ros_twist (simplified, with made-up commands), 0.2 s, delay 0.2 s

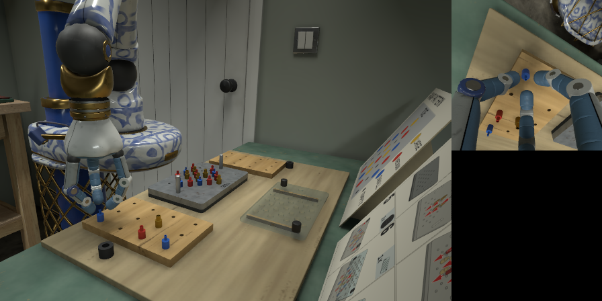R 354 -318 64, -1 1 -100, 1 100 1, 21, tips 0 -18 147, 16 9 147, -16 9 147. Base. Camera 764 -625 301, -45 85 -28, 88 48 3

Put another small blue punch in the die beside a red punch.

twist: {linear: {x: 0.000, y: -0.001, z: -0.049}, angular: {x: 0.00, y: 0.00, z: 0.00}}
gripper: {position: 0.014}
thumb: {thumb_x: 0.000, thumb_y: 0.018, thumb_z: 0.000}
index: {index_x: -0.018, index_y: -0.011, index_z: 0.000}
middle: {middle_x: 0.020, middle_y: -0.010, middle_z: 0.000}
cmd_vel: {linear: {x: 0.000, y: 0.000}, angular: {z: 0.00}}
